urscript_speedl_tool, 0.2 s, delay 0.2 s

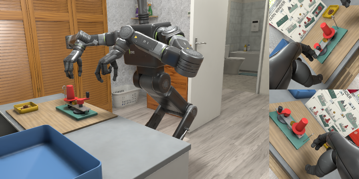R -327 199 1171, 0 100 0, -46 0 -89, 50, tips 15 14 124, 23 79 126, 7 79 125, -10 40 66, -22 39 60. L -131 192 1002, 0 100 0, 94 0 35, 46, tips 15 -16 124, 24 -77 126, 7 -77 125, -10 -40 66, -22 -40 59. Base. Camera 361, -1 24 97, 100 3 0

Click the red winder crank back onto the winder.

speedl(in_tool([-0.001, 0.001, 0.001, 0.00, 0.00, 0.00]), a=5) # right
rq_move(123) # right
set_thumb([0.000, 0.000, 0.000]) # right
set_index([0.000, 0.000, 0.000]) # right
set_middle([0.000, 0.000, 0.000]) # right
set_ring([0.000, 0.000, 0.000]) # right
set_little([0.000, 0.000, 0.000]) # right
speedl(in_tool([0.000, 0.000, 0.000, 0.00, 0.00, 0.00]), a=5) # left
rq_move(134) # left
set_thumb([0.000, 0.000, 0.000]) # left
set_index([0.000, 0.000, 0.000]) # left
set_middle([0.000, 0.000, 0.000]) # left
set_ring([0.000, 0.000, 0.000]) # left
set_little([0.000, 0.000, 0.000]) # left
set_base([0.000, 0.000, 0.00])
